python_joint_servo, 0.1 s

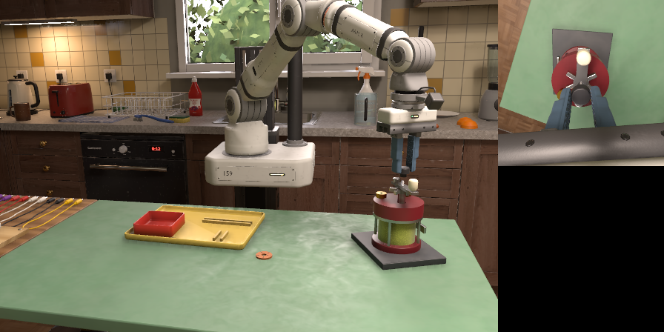R joints -39 46 65 0 69 -169, 580 425 195, 0 -1 -100, 48 -88 1, 24. Torso joints 535. Base. Camera 1568 271 438, -96 -17 -24, -17 99 -2
arm.servo_j([-0.687, 0.801, 1.139, -0.006, 1.206, -2.948])
arm.gripper.move(0.024)
torso.move(0.535)
base.move(0.000, 0.000, 0.000)

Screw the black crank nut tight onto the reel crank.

arm.servo_j([-0.687, 0.805, 1.142, -0.006, 1.199, -2.946])
arm.gripper.move(0.001)
